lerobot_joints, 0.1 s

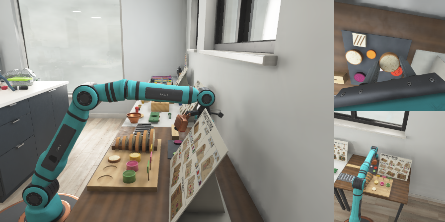R joints 20 25 70 0 85 160, 856 -289 72, 0 0 -100, 0 -100 0, 53. Base. Camera 318 -1196 520, 34 90 -27, 94 -35 1
{"j1.pos": 19.9, "j2.pos": 24.9, "j3.pos": 69.9, "j4.pos": -0.2, "j5.pos": 84.9, "j6.pos": 160.3, "grip.pos": 48, "forward.pos": 0.0, "left.pos": 0.0, "turn_left.pos": 0.0}

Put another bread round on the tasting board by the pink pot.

{"j1.pos": 20.0, "j2.pos": 24.5, "j3.pos": 69.4, "j4.pos": -0.1, "j5.pos": 85.9, "j6.pos": 159.8, "grip.pos": 44, "forward.pos": 0.0, "left.pos": 0.0, "turn_left.pos": 0.0}
